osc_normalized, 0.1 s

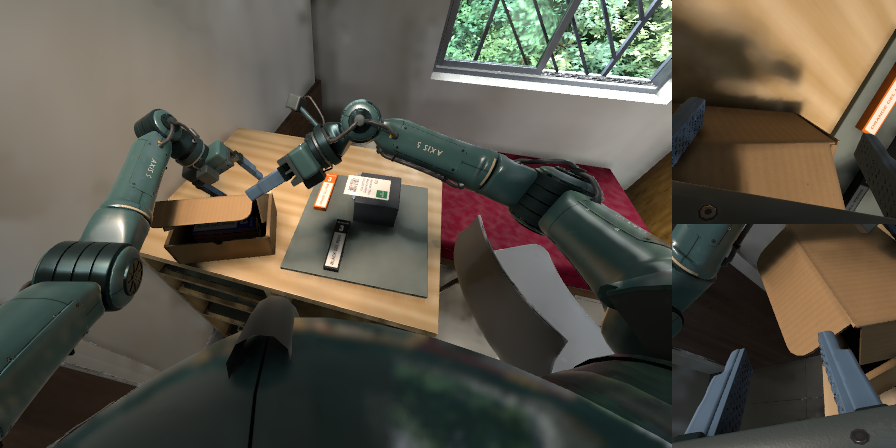R 474 45 226, 1 87 -50, 86 -26 -44, 50. L 644 122 95, 11 -48 -87, -5 -88 48, 110. Base. Head -12 50. Camera 105 -16 540, 63 -13 -77, -21 -98 0

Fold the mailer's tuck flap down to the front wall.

[0.010, 0.045, 0.000, -0.041, -0.093, 0.005, 0.10, 0.000, 0.000, 0.000, 0.000, 0.000, 0.000, -1.00, 0.000, 0.000, 0.000, 0.000, 0.000]
